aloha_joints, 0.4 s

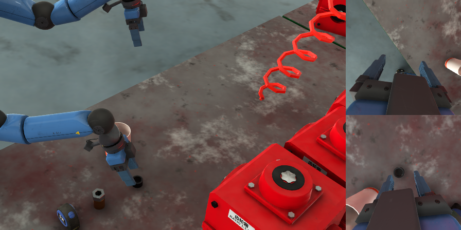R joints 1 49 57 0 -83 0, 780 -227 65, 39 -1 -92, -2 -100 0, 57. L joints 6 64 61 1 -112 -5, 750 282 241, 22 0 -98, 0 -100 0, 94. Torso joints 629. Camera 868 -1159 1139, 2 75 -66, 100 4 7
[0.106, 1.122, 1.057, 0.025, -1.961, -0.093, 1.00, 0.015, 0.849, 0.997, -0.003, -1.444, 0.007, 0.61, 0.629]

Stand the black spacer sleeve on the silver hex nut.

[0.106, 1.122, 1.058, 0.025, -1.963, -0.093, 1.00, -0.004, 0.969, 0.762, 0.003, -1.380, 0.001, 0.61, 0.629]
